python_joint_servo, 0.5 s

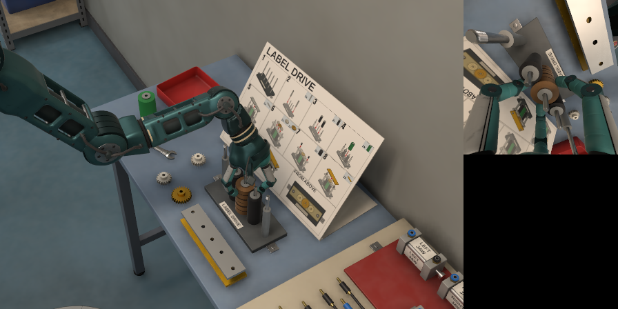R joints 11 26 72 -32 -74 -125, 550 -148 104, 0 0 -100, -44 90 0, 50, tips 0 -31 153, 32 18 153, -29 17 152. Torso joints 839. Base. Camera -37 -922 1263, 39 56 -74, 82 -57 1
arm.servo_j([0.191, 0.460, 1.250, -0.563, -1.288, -2.179])
arm.gripper.move(0.050)
arm.move_thumb(0.000, -0.031, 0.153)
arm.move_index(0.032, 0.018, 0.153)
arm.move_middle(-0.029, 0.017, 0.152)
torso.move(0.839)
base.move(0.000, 0.000, 0.000)

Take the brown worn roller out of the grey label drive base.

arm.servo_j([0.191, 0.460, 1.251, -0.563, -1.286, -2.178])
arm.gripper.move(0.027)
arm.move_thumb(0.000, -0.019, 0.151)
arm.move_index(0.026, 0.014, 0.151)
arm.move_middle(-0.017, 0.010, 0.150)
